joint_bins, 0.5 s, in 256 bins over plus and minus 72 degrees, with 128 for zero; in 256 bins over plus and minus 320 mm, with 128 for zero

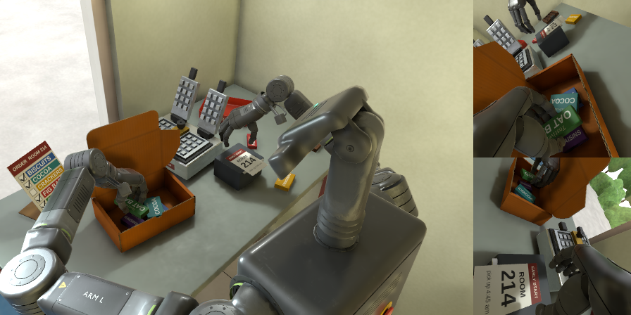R joints 53 47 -23 89 75 -85 -40, 548 -322 124, 12 -9 -99, 55 84 -1, 62, tips 15 8 124, 21 85 126, 4 85 125, -13 86 122, -28 88 110. L joints 82 28 -79 74 101 -62 -39, 560 56 74, -1 0 -100, -20 98 0, 29, tips 15 -23 124, 21 -67 125, 4 -67 125, -12 -66 122, -27 -64 110. Torso joints 247. Base. Camera -142 413 870, 53 -57 -63, -68 -73 8

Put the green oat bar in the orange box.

147 125 128 76 123 134 92 163 128 128 128 128 128 128 128 128 128 128 128 128 128 128 128 123 127 128 126 126 132 125 39 128 128 128 128 128 128 128 128 128 128 128 128 128 128 128 128 128 128 128
